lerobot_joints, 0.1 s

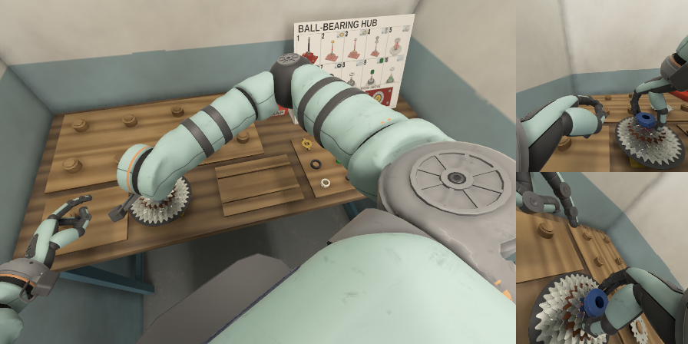R joints 77 34 -82 115 69 -104 130, 428 -7 101, 0 0 -100, 100 8 0, 51, tips 13 8 104, 18 71 105, 3 71 105. L joints 0 23 -13 137 50 -72 66, 388 110 137, 17 -68 -71, -98 -5 -19, 0, tips 28 -65 80, 24 -92 101, 4 -34 54. Torso joints 281. Base. Camera 94 -42 577, 41 -34 -84, -58 -81 5
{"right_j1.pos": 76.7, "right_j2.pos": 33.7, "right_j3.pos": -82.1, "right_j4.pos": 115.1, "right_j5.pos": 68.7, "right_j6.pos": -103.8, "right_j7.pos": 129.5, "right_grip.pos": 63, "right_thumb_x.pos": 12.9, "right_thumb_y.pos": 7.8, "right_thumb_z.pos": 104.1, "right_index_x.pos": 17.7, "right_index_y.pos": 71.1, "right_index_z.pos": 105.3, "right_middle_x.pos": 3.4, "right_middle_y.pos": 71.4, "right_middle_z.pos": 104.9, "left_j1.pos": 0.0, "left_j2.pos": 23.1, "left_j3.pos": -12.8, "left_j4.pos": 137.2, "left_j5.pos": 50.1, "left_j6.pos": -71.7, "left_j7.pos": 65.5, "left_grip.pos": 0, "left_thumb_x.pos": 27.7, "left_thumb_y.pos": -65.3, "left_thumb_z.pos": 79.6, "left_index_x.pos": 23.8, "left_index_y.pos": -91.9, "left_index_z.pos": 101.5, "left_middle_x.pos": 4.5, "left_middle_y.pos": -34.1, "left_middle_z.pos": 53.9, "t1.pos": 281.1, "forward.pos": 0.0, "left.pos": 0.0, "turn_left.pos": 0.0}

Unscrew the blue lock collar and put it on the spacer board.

{"right_j1.pos": 75.2, "right_j2.pos": 38.1, "right_j3.pos": -81.0, "right_j4.pos": 116.4, "right_j5.pos": 63.3, "right_j6.pos": -89.3, "right_j7.pos": 108.3, "right_grip.pos": 34, "right_thumb_x.pos": 12.9, "right_thumb_y.pos": 20.8, "right_thumb_z.pos": 104.1, "right_index_x.pos": 17.7, "right_index_y.pos": 59.1, "right_index_z.pos": 105.3, "right_middle_x.pos": 3.4, "right_middle_y.pos": 60.2, "right_middle_z.pos": 104.9, "left_j1.pos": 0.0, "left_j2.pos": 23.0, "left_j3.pos": -12.9, "left_j4.pos": 137.3, "left_j5.pos": 50.0, "left_j6.pos": -71.7, "left_j7.pos": 65.6, "left_grip.pos": 0, "left_thumb_x.pos": 27.5, "left_thumb_y.pos": -65.6, "left_thumb_z.pos": 79.8, "left_index_x.pos": 23.8, "left_index_y.pos": -91.9, "left_index_z.pos": 101.4, "left_middle_x.pos": 4.4, "left_middle_y.pos": -34.1, "left_middle_z.pos": 53.8, "t1.pos": 281.1, "forward.pos": -0.1, "left.pos": 0.1, "turn_left.pos": 0.0}
